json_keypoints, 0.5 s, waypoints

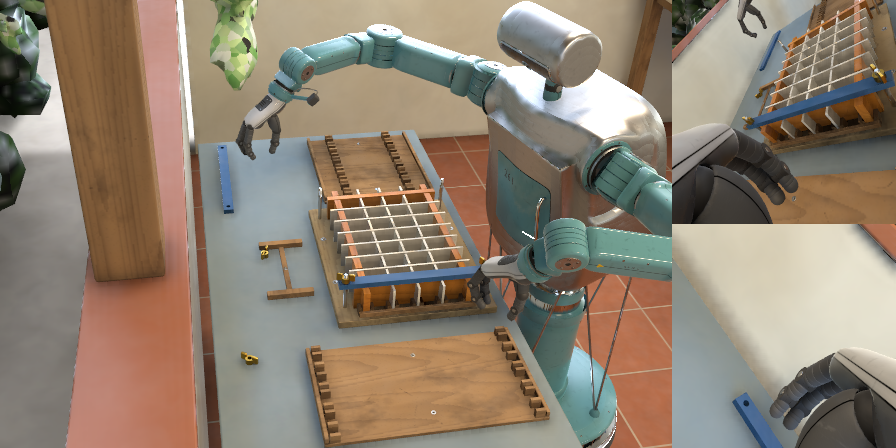R 635 -399 937, 0 1 -100, 100 3 0, 38, tips 15 21 125, 24 73 125, 6 74 125. L 466 351 968, 0 0 -100, -42 91 0, 40, tips 15 -19 124, 24 -74 125, 7 -75 125. Base. Camera 1235 1268 1933, -36 -74 -56, -91 42 2
{"right": {"points": [635.3, -399.7, 1056.9, 606.1, -399.6, 937.0, 664.0, -398.0, 936.9], "thumb": [15.2, 20.6, 124.5], "index": [23.5, 73.1, 125.1], "middle": [6.1, 73.9, 124.8]}, "left": {"points": [465.9, 350.9, 1087.7, 453.2, 377.9, 967.6, 478.7, 323.3, 967.8], "thumb": [15.4, -19.3, 124.4], "index": [23.9, -74.4, 125.4], "middle": [6.6, -74.7, 125.3]}, "base": [0.0, 0.0, 0.000]}

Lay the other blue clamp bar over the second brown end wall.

{"right": {"points": [680.5, -498.6, 1014.4, 652.2, -492.6, 894.3, 709.0, -504.4, 894.4], "thumb": [14.9, 20.3, 123.9], "index": [23.6, 73.0, 125.1], "middle": [6.1, 73.1, 124.8]}, "left": {"points": [466.2, 351.0, 1087.9, 453.4, 378.0, 967.8, 479.0, 323.3, 968.0], "thumb": [15.2, -19.2, 124.4]}, "base": [0.0, -0.1, 0.000]}
